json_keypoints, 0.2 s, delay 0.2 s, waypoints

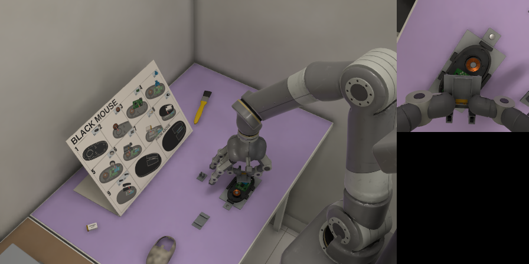R 425 -22 86, 0 0 -100, 76 65 0, 14, tips 0 -21 158, 30 95 176, 0 17 160, -30 95 176. Base. Camera -78 694 1220, 47 -48 -74, -72 -70 0
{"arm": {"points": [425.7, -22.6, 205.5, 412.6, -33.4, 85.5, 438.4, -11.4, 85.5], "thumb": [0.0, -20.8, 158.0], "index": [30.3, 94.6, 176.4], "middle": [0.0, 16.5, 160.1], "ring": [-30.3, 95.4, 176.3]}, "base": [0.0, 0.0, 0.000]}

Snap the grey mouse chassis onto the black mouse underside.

{"arm": {"points": [427.8, -16.8, 178.3, 418.5, -18.7, 58.3, 437.8, -13.6, 58.4], "thumb": [0.0, -15.7, 155.5], "index": [30.3, 94.1, 175.8], "middle": [0.0, 9.5, 156.7], "ring": [-30.3, 95.0, 176.5]}, "base": [-0.1, 0.0, 0.000]}
